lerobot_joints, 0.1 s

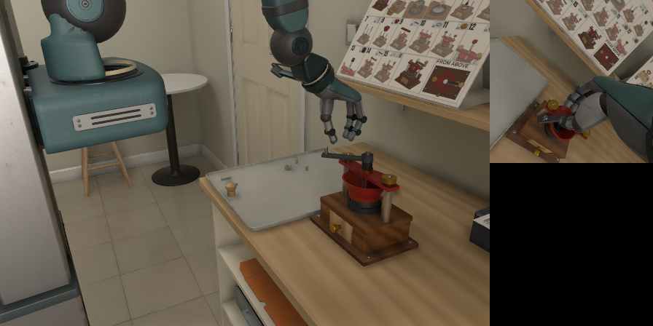R joints 8 36 133 -29 -1, 518 -49 227, 6 -2 -100, 99 -12 6, 20, tips 15 29 124, 24 64 125, 6 65 125. Torso joints 811. Base. Camera -37 -667 525, 42 81 -40, 88 -48 -4
{"j1.pos": 7.9, "j2.pos": 35.6, "j3.pos": 133.1, "j4.pos": -29.2, "j5.pos": -1.2, "grip.pos": 21, "thumb_x.pos": 15.4, "thumb_y.pos": 29.2, "thumb_z.pos": 124.4, "index_x.pos": 23.6, "index_y.pos": 64.3, "index_z.pos": 125.4, "middle_x.pos": 6.4, "middle_y.pos": 64.9, "middle_z.pos": 125.2, "t1.pos": 811.1, "forward.pos": 0.0, "left.pos": 0.0, "turn_left.pos": 0.0}

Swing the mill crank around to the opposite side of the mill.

{"j1.pos": 5.0, "j2.pos": 34.4, "j3.pos": 136.2, "j4.pos": -31.8, "j5.pos": -0.1, "grip.pos": 14, "thumb_x.pos": 15.4, "thumb_y.pos": 36.2, "thumb_z.pos": 122.4, "index_x.pos": 23.6, "index_y.pos": 60.3, "index_z.pos": 124.4, "middle_x.pos": 6.4, "middle_y.pos": 60.9, "middle_z.pos": 124.2, "t1.pos": 811.1, "forward.pos": 0.0, "left.pos": 0.0, "turn_left.pos": 0.0}
